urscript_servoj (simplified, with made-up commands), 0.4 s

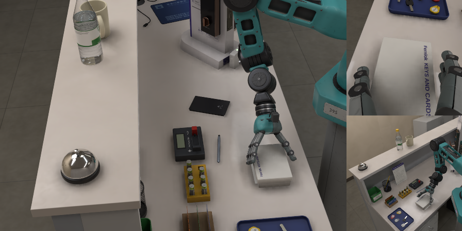R joints 54 64 138 -50 -7 -33, 364 -82 801, 54 55 -63, 78 -62 13, 106, tips 0 -65 122, 19 62 123, 0 63 123, -19 63 123. Camera 1356 502 1894, -56 -54 -63, -66 75 -5
servoj([0.9495, 1.1131, 2.4141, -0.8741, -0.1172, -0.5752])
rq_move(0)
set_thumb([0.000, -0.065, 0.122])
set_index([0.019, 0.062, 0.123])
set_middle([0.000, 0.063, 0.123])
set_ring([-0.019, 0.063, 0.123])

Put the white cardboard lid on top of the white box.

servoj([0.9468, 0.8859, 2.4917, -0.8663, -0.0228, -0.4592])
rq_move(1)
set_thumb([0.000, -0.064, 0.121])
set_index([0.019, 0.062, 0.124])
set_middle([0.000, 0.063, 0.124])
